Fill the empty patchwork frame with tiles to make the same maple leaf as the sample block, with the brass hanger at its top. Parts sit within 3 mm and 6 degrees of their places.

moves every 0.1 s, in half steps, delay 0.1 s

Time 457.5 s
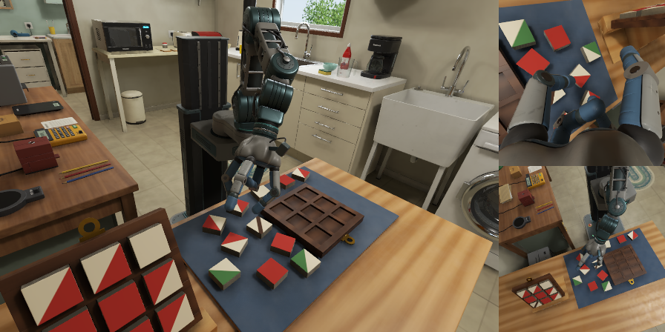C530 R503595372477582448409501541038t500471657i594500657m500529657r523500599e509509467

R500500500
hold
hold
R489516476
R478538453
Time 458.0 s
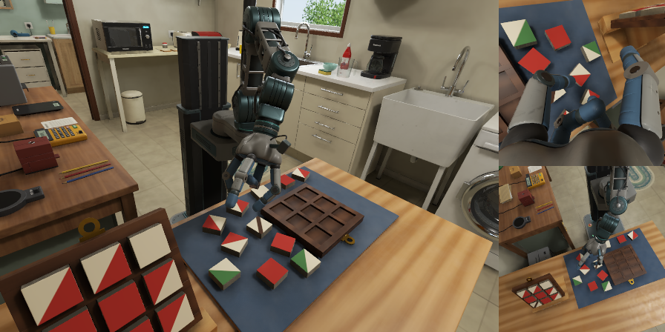C530 R503595372477582448409500541038t500471657i594500657m500529657r523500599e509508468

R474564444
R481576455
R489564474
R496542491
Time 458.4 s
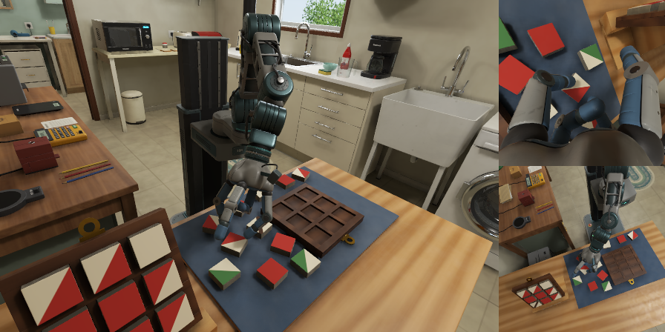C530 R498609362477583449409500541038t500471657i594500657m500529657r523500599e509513454

R498520500
hold
hold
hold
Rt500507500m500493500
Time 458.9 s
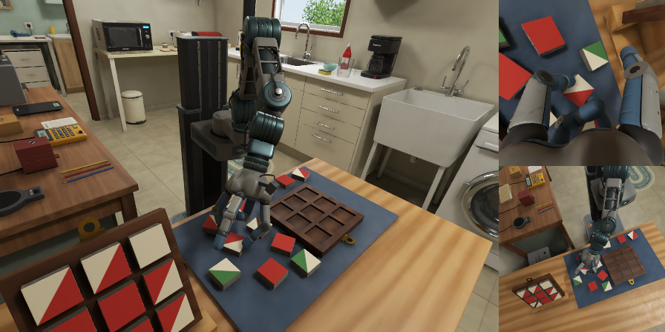C530 R498613361477582448409500541038t500471657i594500657m500529657r523500599e509514450

hold
Rm500493500
Rm500495500
Rt500503500m500493500
Rt500504499m500492499
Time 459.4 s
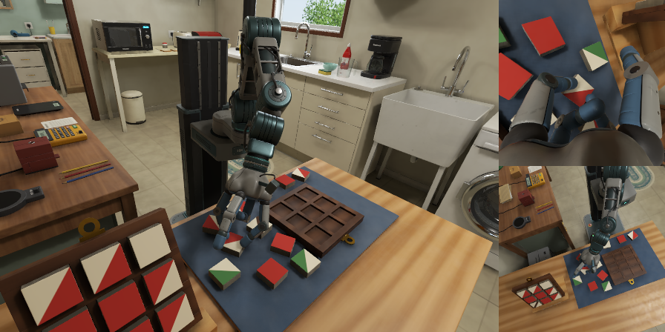C530 R498612361477582448409500541028t500476658i594500657m500523658r523500599e509514451

Rt500506499m500491498
Rt500507498m500489496
Rt500509497m500487494
Rt500510495m500488494
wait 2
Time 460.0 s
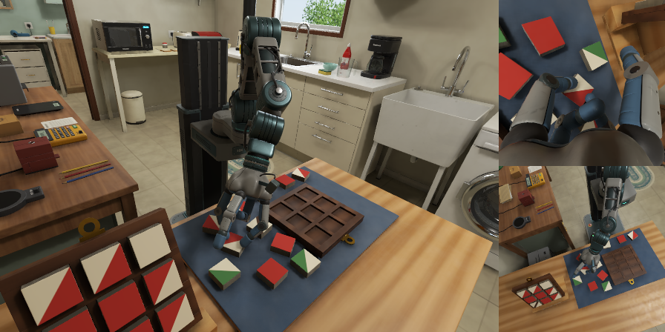C530 R498612361477582448409500541027t500477659i594500657m500523659r523500599e509514451

R502480500502492500500t500501499m500496498
R506458501502484502500t500502498m500493496
R524444507502474502500m500492495
R548446515502466502500t500504498m500490495
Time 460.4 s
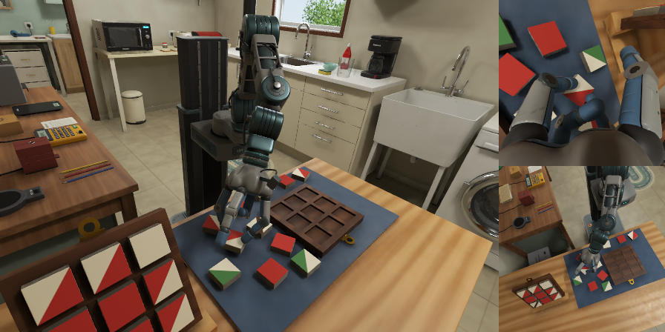C530 R498608361479583448407499536027t500477658i594500657m500523659r523500599e508513453

R567460521502462502500t500506498m500488495e490484541
R576478524502462502500t500508498m500487495e494490532
R578492523502462502500
R582498522502462502500
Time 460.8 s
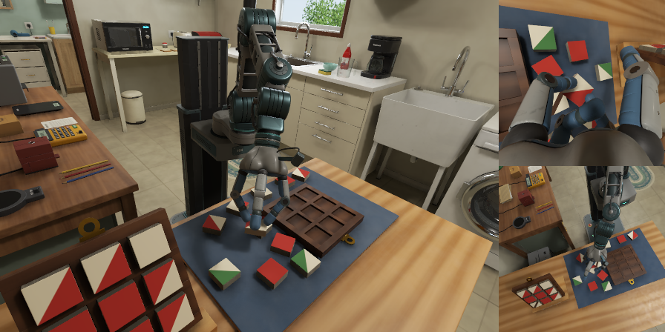C530 R511599365492583445401497510028t500475658i594500657m500522658r523500599e506509462

R582500522502462502500
R580500523502462502500
R580500525502462502500
R580500525503462504500
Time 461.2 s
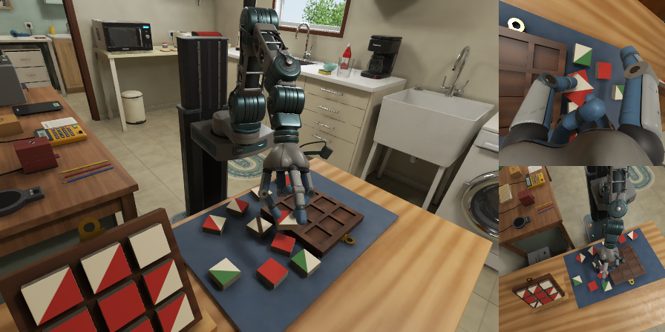C530 R529599370506584446402496482027t500476659i594500657m500522658r523500599e507509465

R580500523503462504500
R582502522502462502500
R577504519500462502500
R569508519500462502500
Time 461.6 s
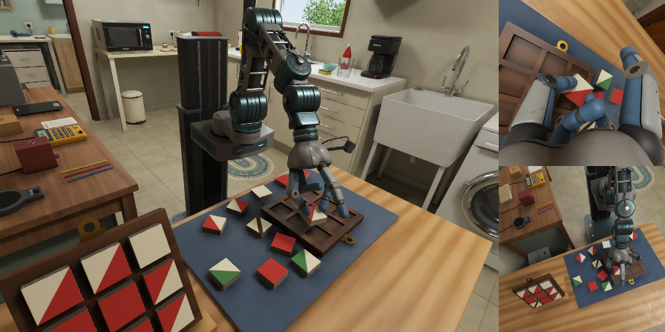C530 R547599375519585451411494455027t500476659i594500657m500522658r523500599e510509465

R552516514500468502500
R535520509500476500500
R517514505500488500500
hold
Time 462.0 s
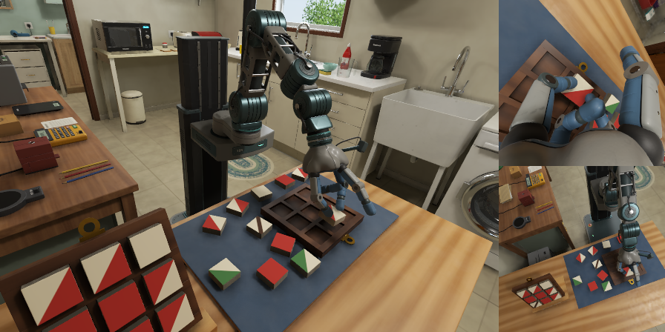C530 R559602378528586457424493436027t500476659i594500657m500522658r523500599e512510462

hold
hold
hold
hold
R498512498504498499500
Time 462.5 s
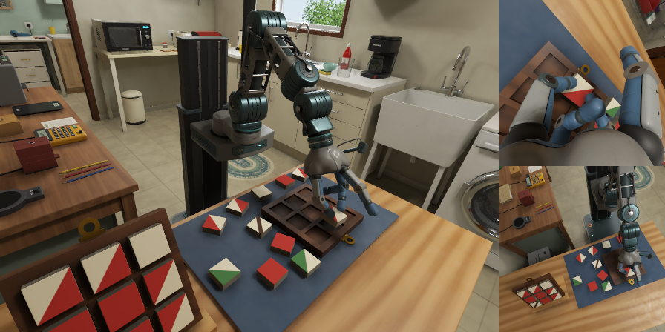C530 R560603379529586457425492435027t500476659i594500657m500522658r523500599e512510462

R497522495506494499500
R497522495
R500512498502498498500
R504506501
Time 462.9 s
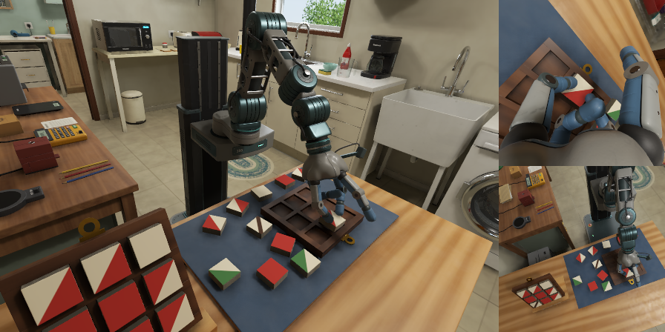C530 R559607378530587460426495433027t500476659i594500657m500522658r523500599e512511458

R504504499499500496500
R500504500500500492500
R494504499500500488500
R494506499500500490500
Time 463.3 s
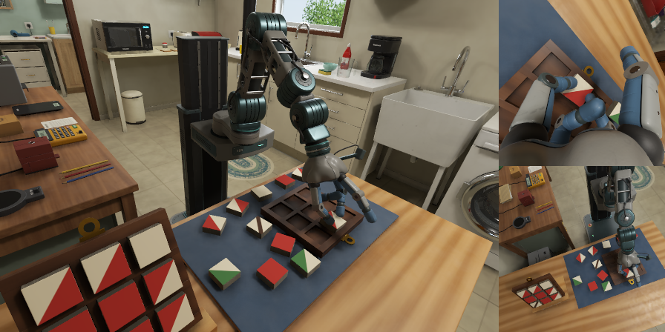C530 R560608378533586460426497433027t500476659i594500657m500522658r523500599e512512457

R498506500
hold
hold
hold
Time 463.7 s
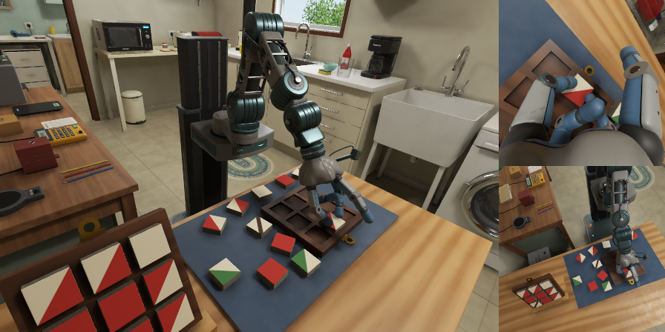C530 R559609378537584460426501433027t500476659i594500657m500522658r523500599e510512456

Rt500489499m500507500
Rt500489498m500507499
Rt500490498m500506499
Rt500497500m500505500
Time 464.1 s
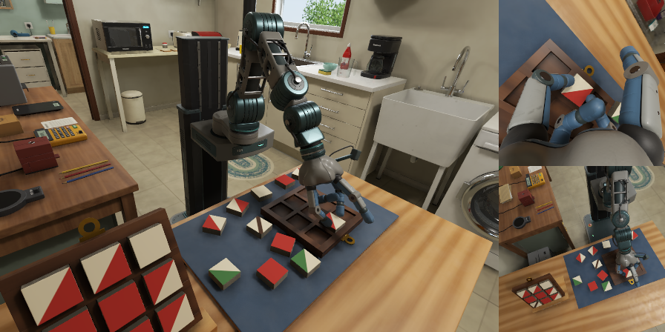C530 R559609378537584460426501433040t500467657i594500657m500526657r523500599e510512456

Rt500503500m500502500
Rt500505501
Rt500505500
hold
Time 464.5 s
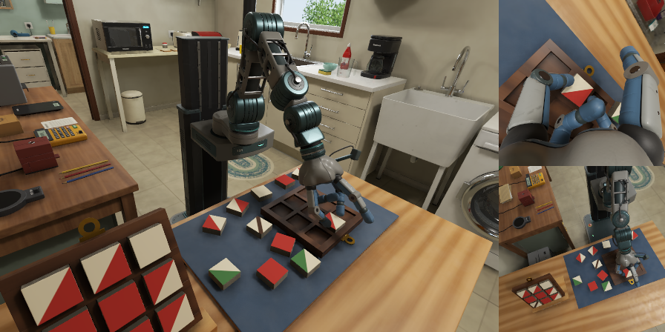C530 R559609378537584460426501433041t500469657i594500657m500529657r523500599e510512456

Rt500502500
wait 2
R482482493500496500500
R462466483500488500500
R432468467498480498500
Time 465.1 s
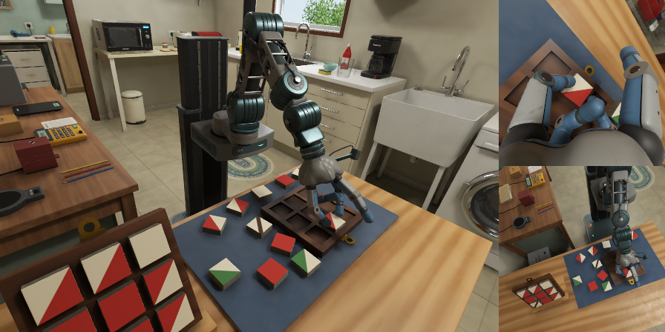C530 R558608378537584461427500432038t500472657i594500657m500529657r523500599e509511457

R411482455498474498500
R398496449500472498500
R398506449500470498500
R409526453500470498500
